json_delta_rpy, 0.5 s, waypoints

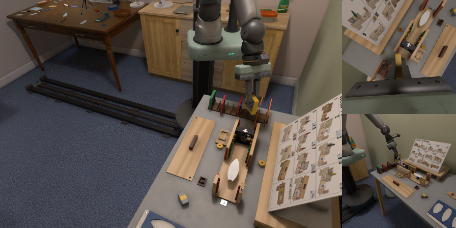R 605 102 158, 40 7 -91, 20 -98 1, 14. Base. Camera 1229 -146 671, -73 -6 -68, -2 100 -6

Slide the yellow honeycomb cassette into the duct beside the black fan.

{"arm": {"position": {"x": 76.2, "y": -28.2, "z": 0.5}, "rotation": {"roll": 0.1, "pitch": 0.1, "yaw": 32.7}, "grip": 0.09}, "base": {"forward": -0.1, "left": -0.2, "turn_left": 0.0}}
